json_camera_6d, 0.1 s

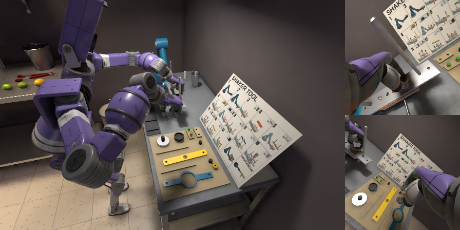R -5 7 740, 1 75 66, 91 -28 30, 11, tips 15 29 124, 15 65 125, 6 43 74, -10 40 66. L 34 -127 1089, 1 76 65, -97 16 -17, 11, tips 15 -28 124, 15 -63 125, 6 -45 62, -10 -43 56. Base. Camera 796, -1 -76 -65
{"right": {"position": [-0.005, 0.007, 0.740], "rotation": [-0.410, -0.597, 0.690, 0.912, -0.275, 0.304], "gripper": 0.011, "thumb": [0.015, 0.029, 0.124], "index": [0.015, 0.065, 0.125], "middle": [0.006, 0.043, 0.074], "ring": [-0.010, 0.040, 0.066]}, "left": {"position": [0.034, -0.127, 1.089], "rotation": [0.237, 0.633, -0.737, -0.971, 0.161, -0.174], "gripper": 0.011, "thumb": [0.015, -0.028, 0.124], "index": [0.015, -0.063, 0.125], "middle": [0.006, -0.045, 0.062], "ring": [-0.010, -0.043, 0.056]}, "base": [0.000, 0.000, 0.000]}

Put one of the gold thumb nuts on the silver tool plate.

{"right": {"position": [-0.005, 0.006, 0.740], "rotation": [-0.410, -0.597, 0.690, 0.912, -0.275, 0.304], "gripper": 0.011, "thumb": [0.015, 0.028, 0.124], "index": [0.015, 0.065, 0.125], "middle": [0.006, 0.043, 0.074], "ring": [-0.010, 0.040, 0.066]}, "left": {"position": [0.034, -0.122, 1.093], "rotation": [0.237, 0.633, -0.737, -0.971, 0.161, -0.174], "gripper": 0.000, "thumb": [0.016, -0.040, 0.121], "index": [0.017, -0.051, 0.122], "middle": [0.006, -0.045, 0.062], "ring": [-0.010, -0.042, 0.056]}, "base": [0.000, 0.000, 0.000]}
